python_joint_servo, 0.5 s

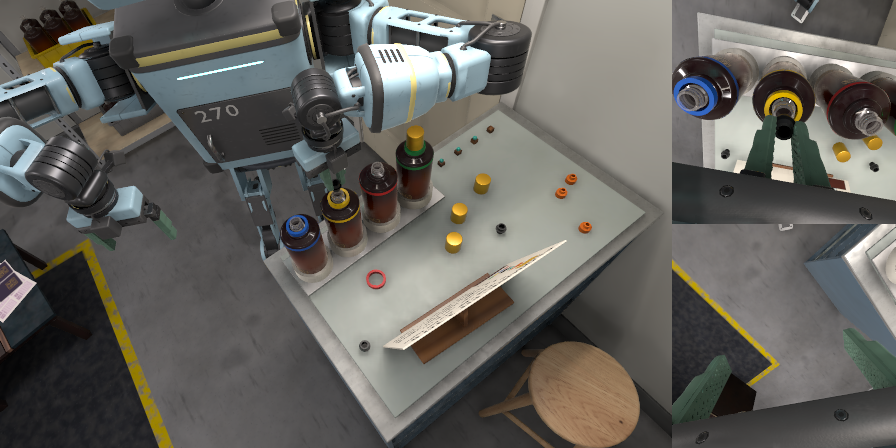R joints 124 47 -99 118 -72 90 -110, 379 -197 287, 0 0 -100, 0 100 0, 110. L joints 110 48 -84 132 104 -96 109, 313 179 262, 0 0 -100, -41 91 0, 17. Torso joints 506. Base. Camera 811 207 910, -53 -5 -85, 13 98 -14
right.servo_j([2.165, 0.820, -1.721, 2.053, -1.253, 1.578, -1.926])
right.gripper.move(0.110)
left.servo_j([1.923, 0.840, -1.461, 2.300, 1.813, -1.667, 1.897])
left.gripper.move(0.017)
torso.move(0.506)
base.move(0.000, 0.000, 0.000)

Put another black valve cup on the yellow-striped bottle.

left.servo_j([1.897, 0.845, -1.477, 2.310, 1.777, -1.652, 1.896])
left.gripper.move(0.000)
